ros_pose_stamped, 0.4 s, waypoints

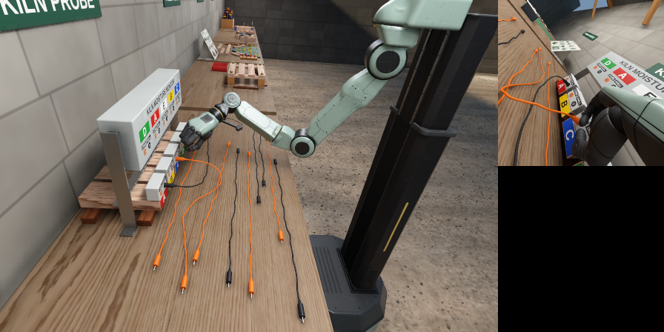R 738 13 95, 51 18 -84, 39 82 41, 0, tips 22 41 129, 25 67 131, 8 53 89, -13 48 80. Base. Camera 535 939 622, -3 -85 -53, -100 0 6
pose: {position: {x: 0.7377, y: 0.0133, z: 0.0953}, orientation: {x: 0.251, y: 0.927, z: 0.158, w: 0.231}}
gripper: {position: 0.0000}
thumb: {thumb_x: 0.0222, thumb_y: 0.0410, thumb_z: 0.1288}
index: {index_x: 0.0245, index_y: 0.0672, index_z: 0.1307}
middle: {middle_x: 0.0083, middle_y: 0.0526, middle_z: 0.0891}
ring: {ring_x: -0.0133, ring_y: 0.0484, ring_z: 0.0800}
base: {forward: 0.0000, left: 0.0000, turn_left: 0.000}

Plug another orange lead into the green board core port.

pose: {position: {x: 0.7358, y: -0.0127, z: 0.0955}, orientation: {x: 0.384, y: 0.876, z: 0.193, w: 0.219}}
gripper: {position: 0.0002}
thumb: {thumb_x: 0.0223, thumb_y: 0.0477, thumb_z: 0.1289}
index: {index_x: 0.0255, index_y: 0.0622, index_z: 0.1308}
middle: {middle_x: 0.0083, middle_y: 0.0526, middle_z: 0.0893}
ring: {ring_x: -0.0133, ring_y: 0.0484, ring_z: 0.0801}
base: {forward: 0.0001, left: 0.0000, turn_left: 0.000}
